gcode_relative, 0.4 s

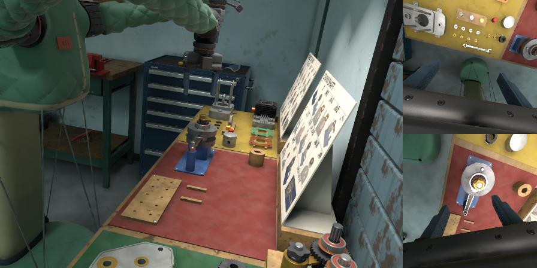R 659 -93 229, 1 -2 -100, 87 50 0, 80. L 634 227 362, 0 0 -100, 0 -100 0, 110. Base. Camera 848 -1134 475, -15 93 -35, 97 20 11

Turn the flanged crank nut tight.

T1 G91 G1 X-55.8 Y-73.7 Z29.9
T2 G91 G1 X-0.4 Y-0.8 Z0.4
